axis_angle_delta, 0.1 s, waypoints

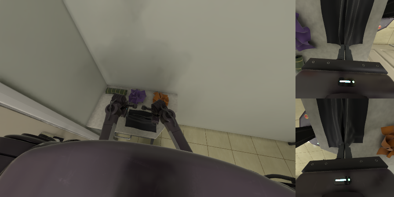R 388 -1 864, 0 4 -100, 100 -5 0, 3. L 399 217 863, 0 -3 -100, -100 5 0, 3. Base. Head 9 57. Camera 122 12 1562, 53 8 -84, 15 -99 0

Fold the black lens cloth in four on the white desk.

right position: 1.3 -0.7 2.2; rotation: -0.01 0.02 -1.00 7.2; gripper: 0.1
left position: 3.9 -1.3 2.2; rotation: -0.01 0.01 -1.00 6.8; gripper: 0.4
base: 0.0 0.0 0.0
head: 0.6 -0.6
